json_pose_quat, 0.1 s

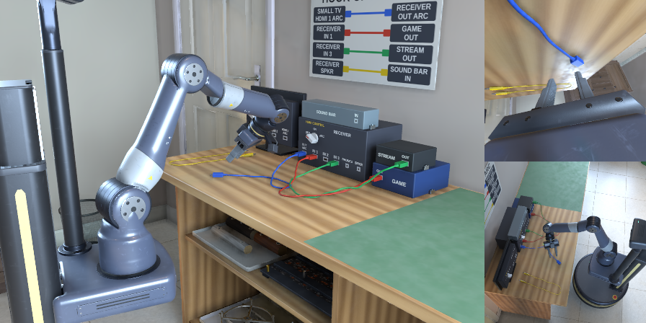R 459 238 66, -42 53 -74, -78 -63 -1, 40. Base. Camera -114 -1179 478, 38 89 -27, 92 -40 -1
{"arm": {"position": [0.459, 0.238, 0.066], "rotation": [0.160, -0.842, 0.401, 0.323], "gripper": 0.040}, "base": [0.000, 0.000, 0.000]}

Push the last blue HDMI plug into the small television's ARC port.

{"arm": {"position": [0.443, 0.238, 0.066], "rotation": [0.130, -0.870, 0.338, 0.335]}}
